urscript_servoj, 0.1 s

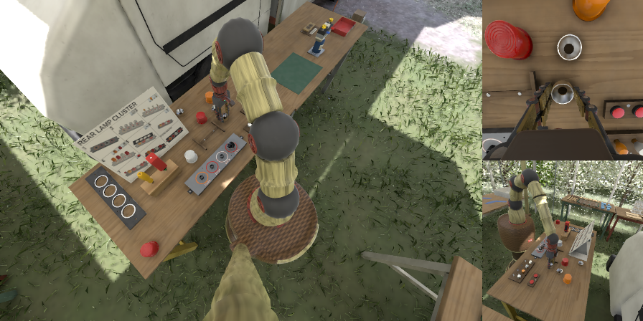R joints 16 30 31 84 0 36 -29, 615 -163 37, -1 0 -100, 23 -97 0, 47. Torso joints 267. Base. Camera 28 154 895, 31 -24 -92, -60 -80 0
servoj([0.2731, 0.5159, 0.5336, 1.4620, 0.0025, 0.6299, -0.5083])
rq_move(163)
set_torso([0.267])
set_base([0.000, 0.000, 0.0000])

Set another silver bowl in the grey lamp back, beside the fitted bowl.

servoj([0.2586, 0.4211, 0.5355, 1.5359, 0.0028, 0.6497, -0.4938])
rq_move(169)
